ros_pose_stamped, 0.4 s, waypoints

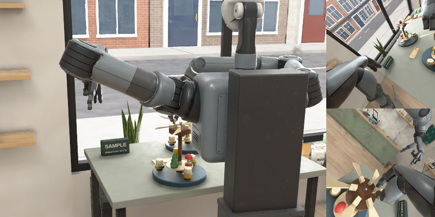R 458 132 242, -1 7 -100, -31 95 7, 0, tips 16 33 123, 24 56 125, 6 45 63, -14 43 57. L 457 439 312, 0 -1 -100, -96 27 0, 96, tips 17 10 123, 29 -103 124, 6 -103 124, -13 -40 66. Base. Camera -1096 447 670, 96 -17 -24, -17 -98 1
right_pose: {position: {x: 0.4576, y: 0.1318, z: 0.2423}, orientation: {x: -0.154, y: 0.987, z: 0.035, w: 0.001}}
right_gripper: {position: 0.0004}
right_thumb: {thumb_x: 0.0163, thumb_y: 0.0333, thumb_z: 0.1233}
right_index: {index_x: 0.0243, index_y: 0.0557, index_z: 0.1250}
right_middle: {middle_x: 0.0056, middle_y: 0.0447, middle_z: 0.0633}
right_ring: {ring_x: -0.0136, ring_y: 0.0429, ring_z: 0.0566}
left_pose: {position: {x: 0.4575, y: 0.4392, z: 0.3117}, orientation: {x: 0.605, y: -0.796, z: 0.002, w: 0.002}}
left_gripper: {position: 0.0960}
left_thumb: {thumb_x: 0.0170, thumb_y: 0.0101, thumb_z: 0.1227}
left_index: {index_x: 0.0288, index_y: -0.1033, index_z: 0.1244}
left_middle: {middle_x: 0.0056, middle_y: -0.1031, middle_z: 0.1244}
left_ring: {ring_x: -0.0131, ring_y: -0.0402, ring_z: 0.0663}
base: {forward: 0.0000, left: 0.0000, turn_left: 0.000}

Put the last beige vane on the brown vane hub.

right_pose: {position: {x: 0.4572, y: 0.1315, z: 0.2330}, orientation: {x: -0.155, y: 0.987, z: 0.036, w: 0.001}}
right_gripper: {position: 0.0001}
right_thumb: {thumb_x: 0.0182, thumb_y: 0.0414, thumb_z: 0.1212}
right_index: {index_x: 0.0232, index_y: 0.0474, index_z: 0.1220}
right_middle: {middle_x: 0.0056, middle_y: 0.0448, middle_z: 0.0633}
right_ring: {ring_x: -0.0134, ring_y: 0.0421, ring_z: 0.0563}
left_pose: {position: {x: 0.4577, y: 0.4386, z: 0.3119}, orientation: {x: 0.605, y: -0.796, z: 0.002, w: 0.002}}
left_thumb: {thumb_x: 0.0170, thumb_y: 0.0102, thumb_z: 0.1232}
left_index: {index_x: 0.0292, index_y: -0.1033, index_z: 0.1244}
left_middle: {middle_x: 0.0056, middle_y: -0.1033, middle_z: 0.1244}
left_ring: {ring_x: -0.0134, ring_y: -0.0410, ring_z: 0.0655}
